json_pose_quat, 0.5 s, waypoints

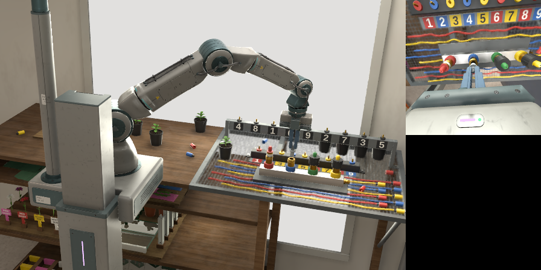R 395 -552 148, -1 1 -100, 2 -100 -1, 7. Base. Camera -1425 -669 962, 89 22 -40, 26 -97 3
{"arm": {"position": [0.395, -0.552, 0.148], "rotation": [0.003, -1.000, -0.008, 0.007], "gripper": 0.007}, "base": [0.000, 0.000, 0.000]}

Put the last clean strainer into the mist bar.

{"arm": {"position": [0.394, -0.551, 0.116], "rotation": [0.003, -1.000, -0.008, 0.006], "gripper": 0.000}}
